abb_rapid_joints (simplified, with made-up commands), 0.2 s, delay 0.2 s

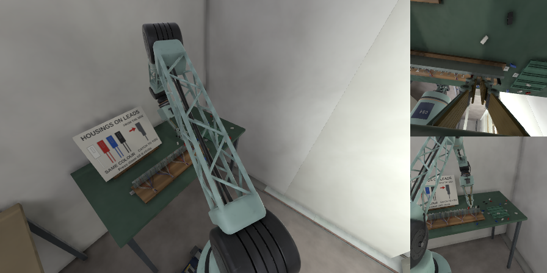R joints 25 59 78 -15 75 -17, 679 -402 108, -57 -1 -82, 1 -100 1, 10. Torso joints 181. Camera 35 145 820, 49 -58 -64, -76 -64 0
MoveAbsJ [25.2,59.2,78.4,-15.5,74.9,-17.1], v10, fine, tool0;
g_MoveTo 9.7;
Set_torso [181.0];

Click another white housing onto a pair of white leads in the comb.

MoveAbsJ [25.2,59.4,78.5,-15.5,74.5,-17.0], v10, fine, tool0;
g_MoveTo 0.0;
